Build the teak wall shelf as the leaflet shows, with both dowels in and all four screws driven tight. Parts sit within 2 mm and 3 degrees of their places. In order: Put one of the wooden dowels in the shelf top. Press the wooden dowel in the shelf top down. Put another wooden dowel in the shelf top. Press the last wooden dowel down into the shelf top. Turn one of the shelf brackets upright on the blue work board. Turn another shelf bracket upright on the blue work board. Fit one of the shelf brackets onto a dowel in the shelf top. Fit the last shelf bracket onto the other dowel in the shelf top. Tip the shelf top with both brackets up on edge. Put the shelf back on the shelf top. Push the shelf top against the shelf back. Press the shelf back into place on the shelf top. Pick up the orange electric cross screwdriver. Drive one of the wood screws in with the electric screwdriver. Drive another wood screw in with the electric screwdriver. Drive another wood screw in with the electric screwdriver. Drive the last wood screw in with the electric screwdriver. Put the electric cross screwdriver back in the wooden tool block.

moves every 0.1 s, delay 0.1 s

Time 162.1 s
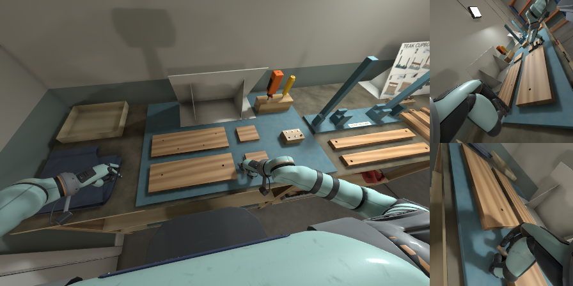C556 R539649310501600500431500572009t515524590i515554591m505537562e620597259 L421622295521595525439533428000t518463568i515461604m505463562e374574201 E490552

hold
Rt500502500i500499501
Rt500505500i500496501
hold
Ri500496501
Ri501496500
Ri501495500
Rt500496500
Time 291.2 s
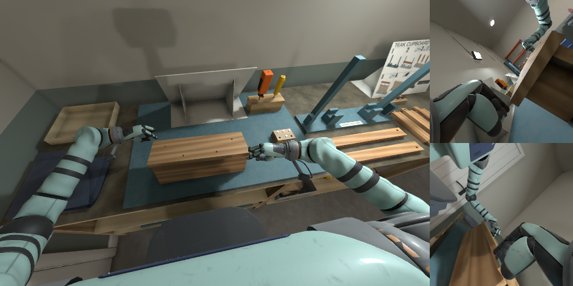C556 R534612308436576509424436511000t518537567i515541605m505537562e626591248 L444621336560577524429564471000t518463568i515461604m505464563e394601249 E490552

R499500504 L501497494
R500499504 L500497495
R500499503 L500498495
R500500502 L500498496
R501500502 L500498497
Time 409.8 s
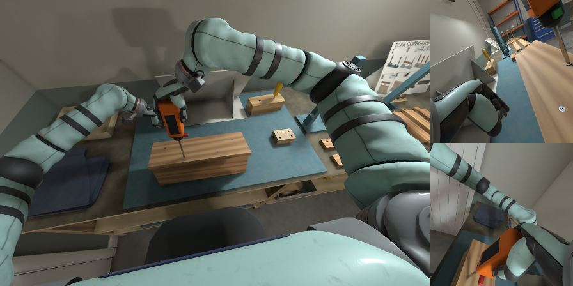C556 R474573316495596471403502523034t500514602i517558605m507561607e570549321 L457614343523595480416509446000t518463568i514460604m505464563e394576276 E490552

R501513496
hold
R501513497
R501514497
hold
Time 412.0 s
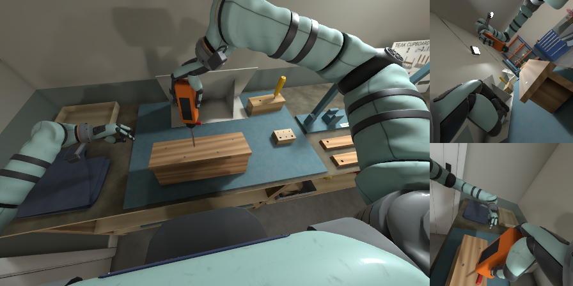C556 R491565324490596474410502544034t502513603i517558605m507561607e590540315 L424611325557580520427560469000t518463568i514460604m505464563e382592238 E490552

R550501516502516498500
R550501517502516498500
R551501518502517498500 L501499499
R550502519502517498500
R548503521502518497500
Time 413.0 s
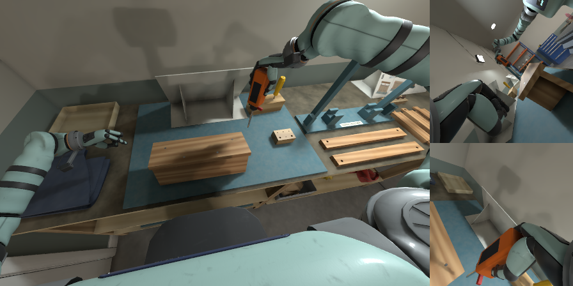C556 R541570349484598491457501590034t502513603i517558605m507561607e620536290 L420612324560577523429564472000t518463568i514460604m505464563e383594237 E490552

R534507530503519497500
R533508531503519497500
R532509532503518498500
R529509536503517498500
R523510542503516498500t511546480
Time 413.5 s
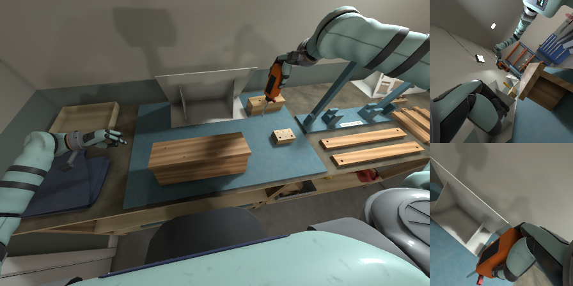C556 R557575365486599500486498599034t501513602i517558605m507561607e621537290 L420612323560577523429564471000t518463568i514460604m505464563e383594237 E490552

R515510546502513498500
R507511548502510499500
R500511549502507499500
R496509548502506498500
R495507542502505499500
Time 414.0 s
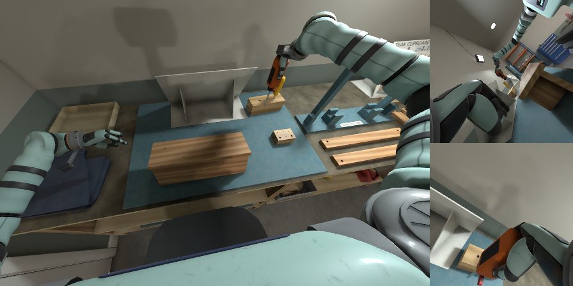C556 R564582393488599505509496599034t500514602i517558605m507561607e605546306 L420612323560577523429564471000t518463568i514460604m505464563e383593237 E490552

R495506534502503499500
R496504524502502499500
R498502516502502499500
R499500508
hold
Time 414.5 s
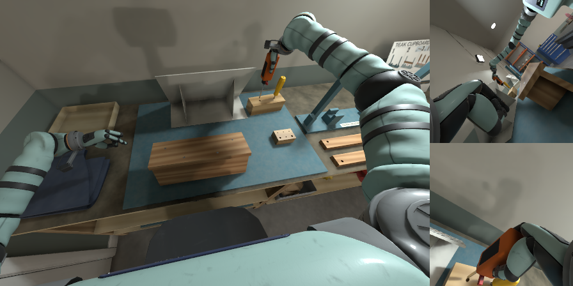C556 R563586409489599507514495599034t500514602i517558605m507561607e593549314 L421612323560577523429564471000t518463568i514460604m505464563e383593236 E490552

hold
hold
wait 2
L501498499
hold
hold
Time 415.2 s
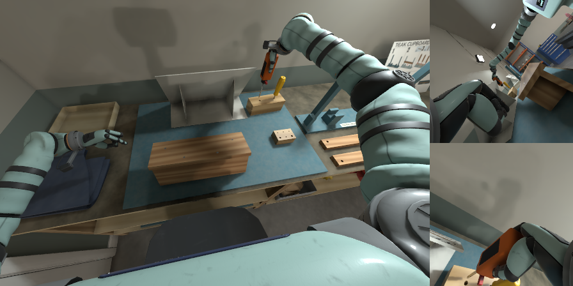C556 R563586409490599508514494599034t500514602i517558605m507561607e593549314 L421612323560577523429564471000t518463568i514460604m505464563e383593237 E490552

hold
R502499496
R503501494
R504502493
R504502494
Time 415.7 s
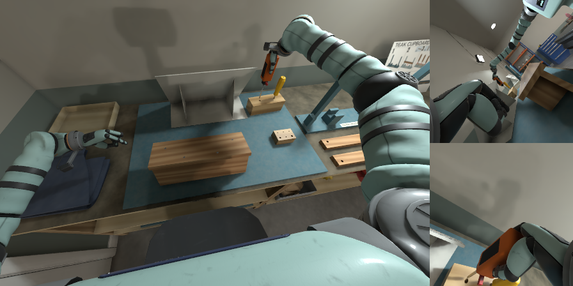C556 R564587408490599508514494599034t500514602i517558605m507561607e595550313 L421612323560577523429564472000t518463568i514460604m505464563e383593237 E490552

R503500496
hold
R500497498
hold
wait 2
R500499498
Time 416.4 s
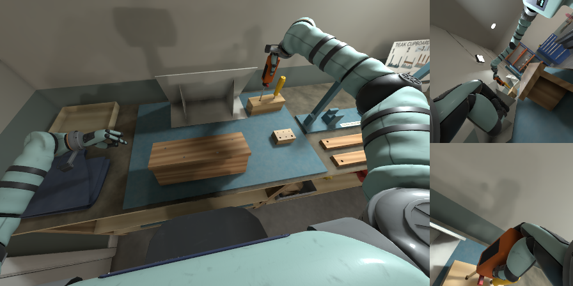C556 R564588407490599508514494599034t500514602i517558605m507561607e596550312 L421612323560577523429564471000t518463568i514460604m505464563e383593237 E490552

R500500498
R500502498
R500503498
R500503498
R500502498
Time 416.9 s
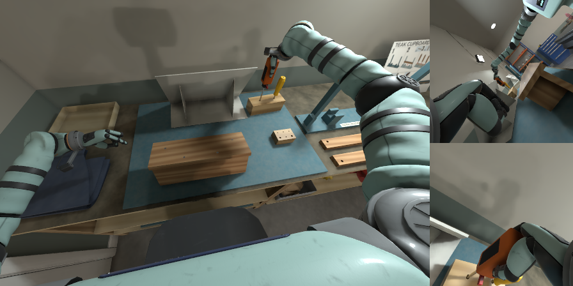C556 R564590407490599508514494599034t500514602i517558605m507561607e596551312 L421612323560577523429564471000t518463568i514460604m505464563e383593237 E490552

hold
R500498498
hold
hold
R500506498
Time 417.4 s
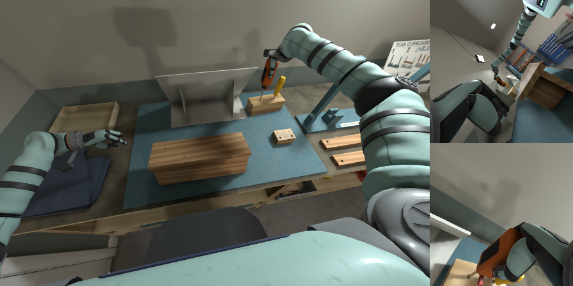C556 R564591407490599508514494599034t500514602i517558605m507561607e597552312 L421612323560577523429564471000t518463568i514460604m505464563e383593237 E490552

R500515498
R500518499
R500517499
R500514498
R500510498
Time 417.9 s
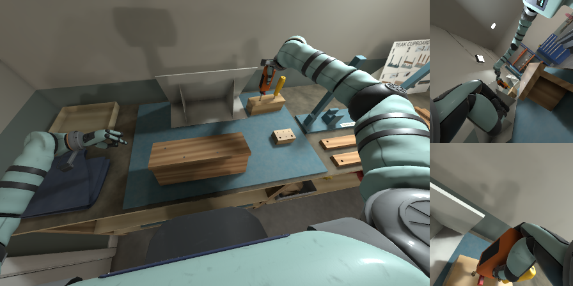C556 R564601407490599508514494599034t500514602i517558605m507561607e596557312 L421612323560577523429564471000t518463568i514460604m505464563e383593237 E490552

R500507498
R500505498
hold
R500499498
hold
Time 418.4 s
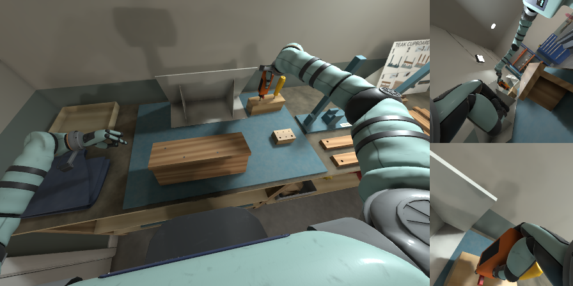C556 R564605407490599508514494599034t500514602i517558605m507561607e596558312 L421612323560577523429564471000t518463568i514460604m505464563e383593237 E490552

hold
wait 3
R500496498
hold
hold
hold
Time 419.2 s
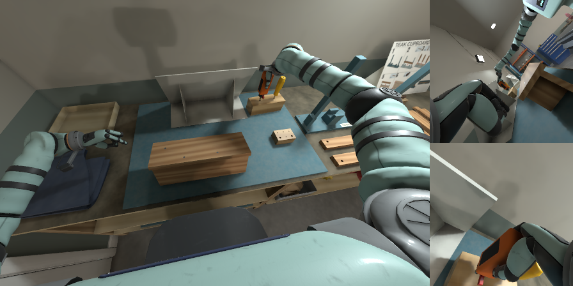C556 R564604407490599508514494599034t500514602i517558605m507561607e596558312 L421612323560577523429564471000t518463568i514460604m505464563e383593237 E490552

R500498498t511546481
R500499498t508537489i500477491m498481493
R500499498t502513498i500492498m499493498
Rt500499500i500501500m501500500
Rt500499500i499501500m501501500
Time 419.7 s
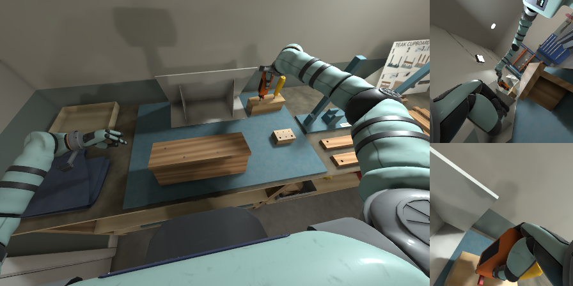C556 R564605407490599508514494599036t500512602i518560605m506563607e596558312 L421612323560577523429564471000t518463568i514460604m505464563e383594237 E490552

Rt500499500i499501500m501501500
Rt500499500i499501500m500502500
Rt502496500i499505500m500504499
Rt508493501i500512499m499509498
Rt512489501i500519499m498514497
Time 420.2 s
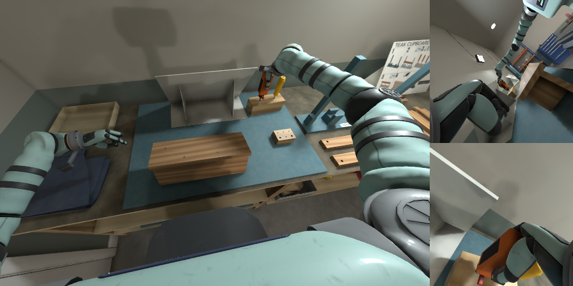C556 R564605407490599508514494599048t502507602i517566605m507568606e596558312 L421612323560577523429564472000t518463568i514460604m505464563e383594237 E490552

Rt514485501i501524498m497519497
Rt511488501i501515499m498511499
Rt503497501i500503500m498503500
R500495499t498503501i500495501m499497501
R500480499t497509501i500493502
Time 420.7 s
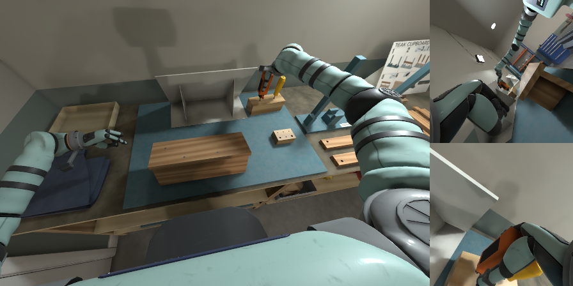C556 R564604407490599508514494599076t514495604i518584605m504582605e596558312 L421612323560577523429564471000t518463568i514460604m505464563e383594237 E490552

R501465498t499516502i500490502m500495501
R501459498t500523500i500486501m500493500
R500461498t500497499i500501499m500501500
R501470495m500503500e502484500
R502480490t500485499
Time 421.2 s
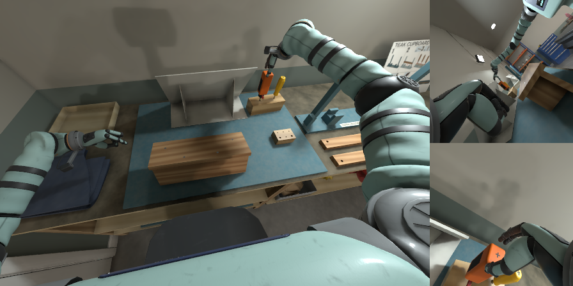C556 R564586406490599508514494599061t513505605i518577606m504579605e597549312 L421612323560577523429564472000t518463568i514460604m505464563e383594237 E490552

R503484482502498500500
R504484475504496500500t500497500
R505490472506493500500
R505498471509490500500
R504501470510488501500 L501499499
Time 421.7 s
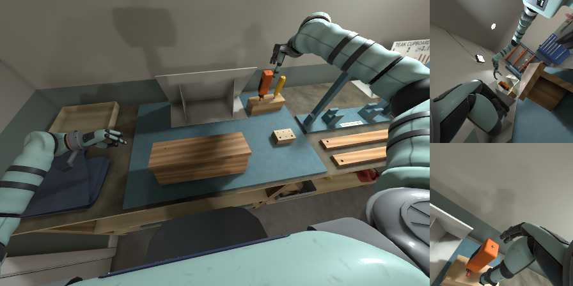C556 R566580394489598517504483598071t513497605i518580605m504581605e612546302 L421612323560577523429564472000t518463568i514460604m505464563e383593237 E490552

R503502470511487501500
R503502470511486500500
R503502469511486500500
R503502469511487501500
R503502469512487501500
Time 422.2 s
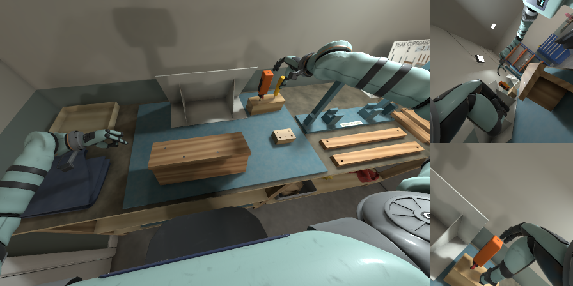C556 R567581380484593533483464592071t513497605i518580605m504581605e623545288 L421612323560577523429564472000t518463568i514460604m505464563e383594237 E490552

R503502470512487500500
R504502470512487500500
R504502470511486501500
R502503471510487500500
R501503481506492500500
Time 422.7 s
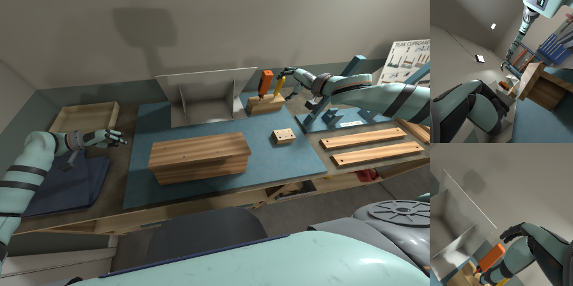C556 R568583364473583549461444573071t513497605i518580605m504581605e632541268 L421612324560577523429564472000t518463568i514460604m505464563e383594237 E490552

R501501492
hold
R500499499500499500500
hold
hold
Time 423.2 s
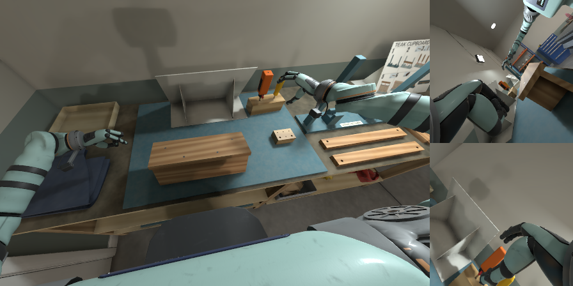C556 R568583362471582549459443571071t513497605i518580605m504581605e633542267 L421612324560577523429564472000t518463568i514460604m505464563e383594237 E490552

Li500499500
Lt500500506i499492502m500500503
Lt498507525i499476504m499496519
Lt496527536i500461502m498476537
Lt496543529i504460498m499456537
Lt497540514i504472496m499455524
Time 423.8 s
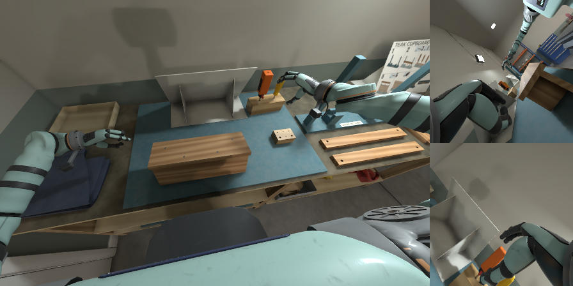C556 R568583362471582549459443571071t513497605i518580605m504581605e633542267 L421612324560577523429564471036t514484602i514425608m504445598e383594237 E490552

Lt499527501i502486496
Li501495498m500483500
hold
hold
Li501497499m500498500
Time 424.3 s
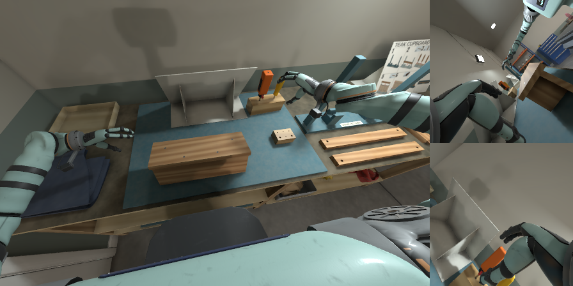C556 R568583362471582549459443571071t513497605i518580605m504581605e633542267 L421612324560577523429564471081t513510603i517414605m503411605e383594237 E490552

hold
hold
hold
hold
hold
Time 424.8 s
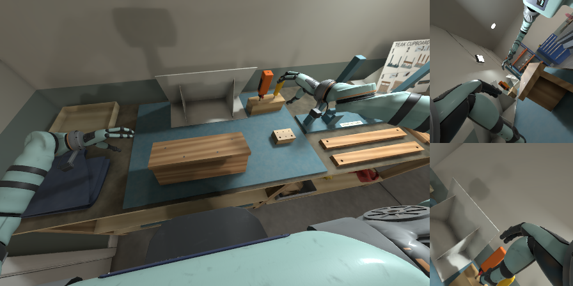C556 R568583362471582549459443571071t513497605i518580605m504581605e633542267 L421612324560577523429564472081t513510603i518413605m503410605e383594237 E490552

hold
hold
hold
hold
hold
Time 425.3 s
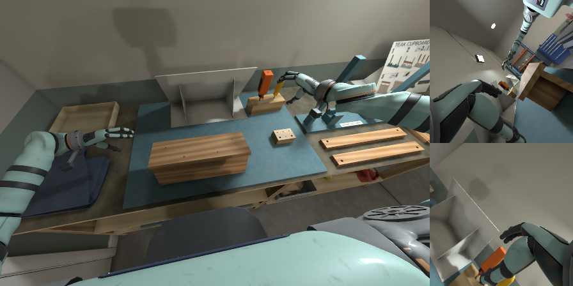C556 R568583362471582549459443571071t513497605i518580605m504581605e633542267 L421612324560577523429564472081t513510603i518413605m503410605e383594237 E490552

done
